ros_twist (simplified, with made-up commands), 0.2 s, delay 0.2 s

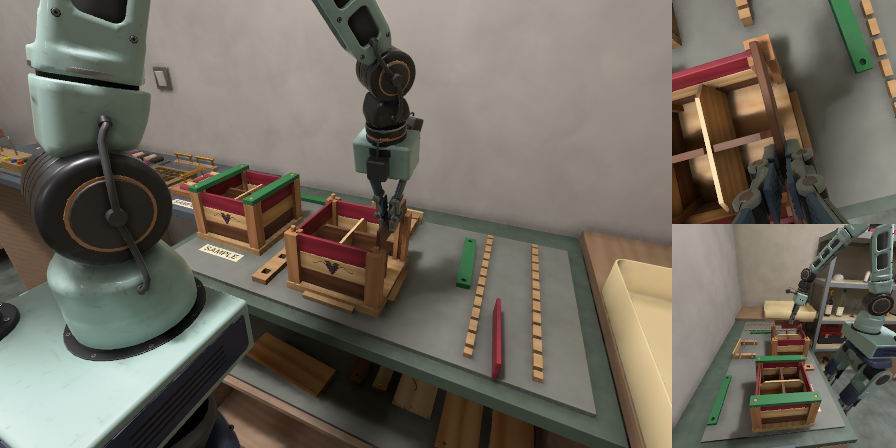R 425 -178 186, 26 0 -97, -1 -100 0, 6. Base. Camera -140 -348 496, 78 40 -48, 45 -90 -1

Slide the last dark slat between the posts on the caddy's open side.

twist: {linear: {x: -0.001, y: 0.001, z: -0.099}, angular: {x: 0.00, y: 0.00, z: 0.00}}
gripper: {position: 0.004}
cmd_vel: {linear: {x: 0.000, y: 0.000}, angular: {z: 0.00}}
